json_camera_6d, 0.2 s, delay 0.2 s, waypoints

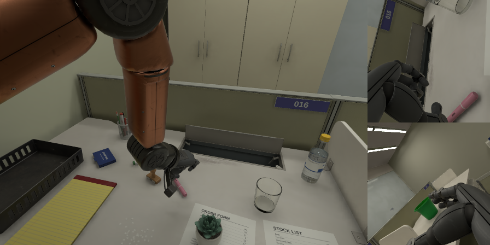R 133 280 41, 34 -55 76, 93 8 -36, 81, tips 13 -10 103, 18 89 104, 3 90 105, -11 90 102. L -1 157 609, -9 68 73, -83 35 -43, 20, tips 13 -17 90, 14 -61 91, 5 -37 62, -8 -34 55. Camera 523, 1 -88 -47
{"right": {"position": [0.133, 0.280, 0.041], "rotation": [-0.142, -0.829, -0.541, 0.928, 0.079, -0.363], "gripper": 0.081, "thumb": [0.013, -0.010, 0.103], "index": [0.018, 0.089, 0.104], "middle": [0.003, 0.090, 0.105], "ring": [-0.011, 0.090, 0.102]}, "left": {"position": [-0.001, 0.157, 0.609], "rotation": [0.552, 0.642, -0.532, -0.829, 0.353, -0.434], "gripper": 0.020, "thumb": [0.013, -0.017, 0.090], "index": [0.014, -0.061, 0.091], "middle": [0.005, -0.037, 0.062], "ring": [-0.008, -0.034, 0.055]}}

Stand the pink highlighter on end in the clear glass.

{"right": {"position": [0.132, 0.280, 0.041], "rotation": [-0.142, -0.829, -0.541, 0.928, 0.078, -0.363], "gripper": 0.081, "thumb": [0.013, -0.010, 0.103], "index": [0.018, 0.089, 0.104], "middle": [0.003, 0.090, 0.105], "ring": [-0.011, 0.090, 0.102]}, "left": {"position": [-0.007, 0.202, 0.626], "rotation": [0.407, 0.749, -0.523, -0.891, 0.198, -0.409], "gripper": 0.020, "thumb": [0.013, -0.017, 0.090], "index": [0.014, -0.062, 0.091], "middle": [0.005, -0.037, 0.062], "ring": [-0.008, -0.034, 0.055]}}
